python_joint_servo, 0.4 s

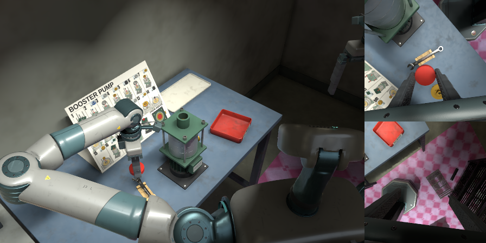R joints 147 55 -114 107 -53 104 -130, 455 -345 419, 1 0 -100, 0 -100 0, 128. L joints 124 71 -119 130 -79 86 -29, 437 373 160, 0 0 -100, -100 -9 0, 52. Torso joints 618. Base. Camera -313 318 1088, 71 -10 -69, -14 -99 0
right.servo_j([2.571, 0.966, -1.985, 1.875, -0.931, 1.822, -2.266])
right.gripper.move(0.128)
left.servo_j([2.167, 1.231, -2.079, 2.261, -1.387, 1.493, -0.507])
left.gripper.move(0.052)
torso.move(0.618)
base.move(0.000, 0.000, 0.000)

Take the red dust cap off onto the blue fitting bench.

right.servo_j([2.570, 0.965, -1.986, 1.876, -0.932, 1.821, -2.266])
left.servo_j([1.962, 1.348, -2.204, 2.284, -1.681, 1.323, -0.312])
left.gripper.move(0.042)
